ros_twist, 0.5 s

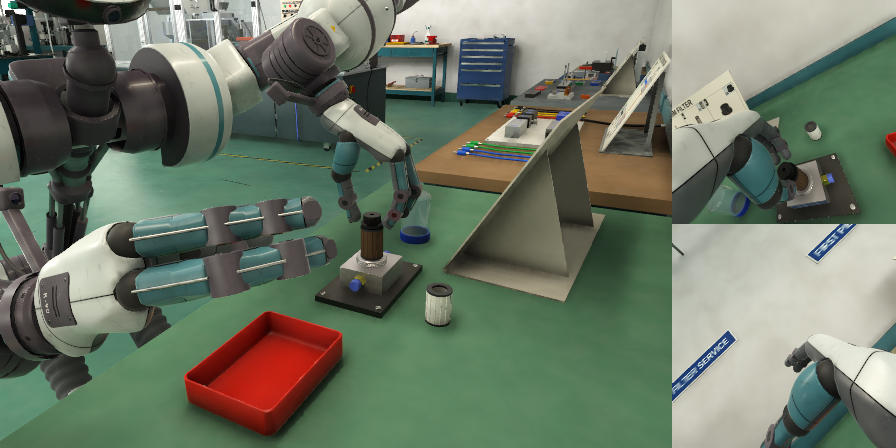R 755 -132 252, 41 91 5, 83 -39 40, 119, tips 21 -13 152, 30 130 154, 6 130 155. L 567 218 124, -2 0 -100, -88 -48 1, 35, tips 21 -31 153, 34 -85 154, 9 -87 154. Camera 1020 -345 393, -64 68 -37, 73 68 -2

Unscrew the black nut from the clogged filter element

right_twist: {linear: {x: 0.000, y: 0.000, z: 0.000}, angular: {x: 0.00, y: 0.00, z: 0.00}}
right_gripper: {position: 0.119}
right_thumb: {thumb_x: 0.000, thumb_y: 0.000, thumb_z: 0.000}
right_index: {index_x: 0.000, index_y: 0.000, index_z: 0.000}
right_middle: {middle_x: 0.000, middle_y: 0.000, middle_z: 0.000}
left_twist: {linear: {x: 0.002, y: -0.002, z: 0.003}, angular: {x: -0.01, y: 0.01, z: -1.58}}
left_gripper: {position: 0.034}
left_thumb: {thumb_x: 0.000, thumb_y: 0.000, thumb_z: 0.000}
left_index: {index_x: 0.000, index_y: 0.000, index_z: 0.000}
left_middle: {middle_x: 0.000, middle_y: 0.000, middle_z: 0.000}
